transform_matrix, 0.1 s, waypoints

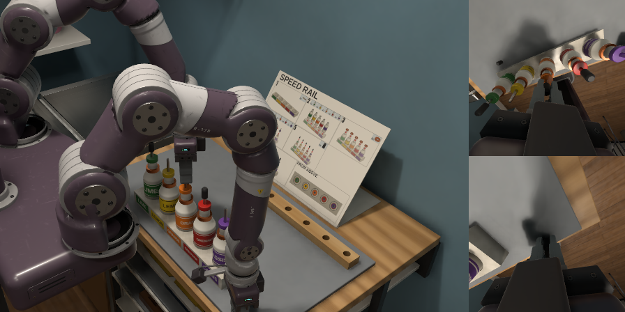R 300 -289 878, 0 0 -100, -38 -93 0, 14. L 359 -2 1056, 1 0 -100, -53 -85 0, 14. Base. Camera -188 -831 1806, 53 63 -57, 78 -62 4
right matrix: 0.926 -0.378 0.002 0.300 -0.378 -0.926 0.001 -0.289 0.001 -0.002 -1.000 0.878; gripper: 0.014
left matrix: 0.846 -0.533 0.006 0.359 -0.533 -0.846 0.000 -0.002 0.005 -0.003 -1.000 1.056; gripper: 0.014
base: 0.000 0.000 0.000

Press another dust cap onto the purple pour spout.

right matrix: 0.926 -0.377 0.006 0.300 -0.377 -0.926 0.001 -0.289 0.005 -0.003 -1.000 0.879; gripper: 0.000
left matrix: 0.846 -0.533 0.001 0.358 -0.533 -0.846 0.003 -0.001 -0.001 -0.003 -1.000 1.054; gripper: 0.031
base: 0.000 0.001 0.000
